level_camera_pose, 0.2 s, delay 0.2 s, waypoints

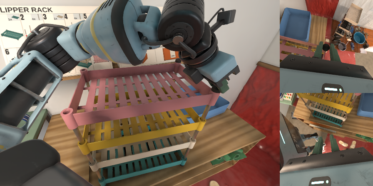R 227 176 35, -42 82 39, 68 0 73, 24. L 209 164 264, 68 71 19, 27 0 -96, 23. Base. Head 27 36. Camera 635, 0 59 81, 100 0 0
R557544259458582539568500573024 L552541316568571519527500404023 B500500500 E500500

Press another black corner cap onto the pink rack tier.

L552546316568571518526500403000
